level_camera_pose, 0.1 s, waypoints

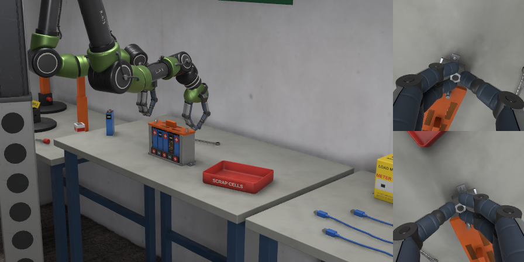R 0 551 2013, 0 100 0, -89 0 -46, 2, tips 0 -11 145, 12 9 146, -12 7 146. L -187 551 2215, 0 100 0, 54 0 84, 1, tips 0 10 145, 12 -8 146, -12 -8 147. Base. Camera 708, 0 27 96, 100 0 0
R500638753500600500411500454002t500500500i500500500m500500500 L453638804500600500554500584001t500500500i500500500m500500500 B500500500

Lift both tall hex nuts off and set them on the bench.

R505653747500600500411499454000t500505498i500496498m500497498 L448652809500600500554500584000t500492497i500505497m500506497
